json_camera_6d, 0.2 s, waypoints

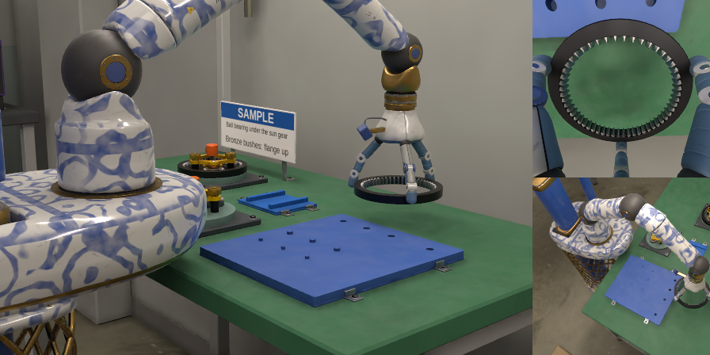R 249 18 1420, 1 97 23, -10 -22 97, 142, tips 0 -89 142, 76 44 143, -76 44 142. Base. Camera 1223, 0 -98 -22
{"arm": {"position": [0.249, 0.018, 1.420], "rotation": [-0.995, 0.033, -0.099, -0.104, -0.225, 0.969], "gripper": 0.142, "thumb": [0.000, -0.089, 0.142], "index": [0.076, 0.044, 0.143], "middle": [-0.076, 0.044, 0.142]}, "base": [0.000, 0.000, 0.000]}

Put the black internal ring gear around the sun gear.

{"arm": {"position": [0.191, -0.001, 1.418], "rotation": [-0.994, 0.026, -0.102, -0.105, -0.222, 0.969], "gripper": 0.142, "thumb": [0.000, -0.070, 0.148], "index": [0.050, 0.027, 0.151], "middle": [-0.051, 0.029, 0.150]}, "base": [0.000, 0.000, 0.000]}
